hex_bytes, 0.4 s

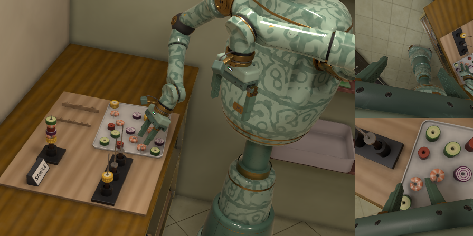R 15 1186 1689, -44 87 -21, -42 1 91, 48. L 216 694 1172, 0 100 0, -59 0 81, 110. Base. Camera 1254, 6 54 84, 99 -12 0

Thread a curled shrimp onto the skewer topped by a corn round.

79C80D8CC800800800911800800800800800800000800800800
